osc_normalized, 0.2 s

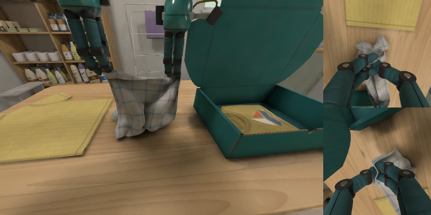R 493 -72 151, 9 -1 -100, -94 34 -9, 0, tips 0 -6 145, 12 2 147, -12 3 147. L 465 98 176, 8 1 -100, 100 3 8, 0, tips 0 -1 142, 12 -7 149, -12 -1 142. Base. Head -6 34. Camera 196 -9 236, 82 -8 -57, -10 -100 0

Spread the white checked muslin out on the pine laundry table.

[-0.034, -0.037, 0.126, -0.003, -0.052, 0.048, 1.00, 0.000, 0.000, 0.000, 0.000, 0.000, 0.000, 0.000, 0.000, 0.000, -0.001, -0.009, 0.074, -0.003, -0.043, 0.021, 1.00, 0.000, 0.000, 0.000, 0.000, 0.000, 0.000, 0.000, 0.000, 0.000, 0.000, 0.000, 0.000, 0.000, 0.000]
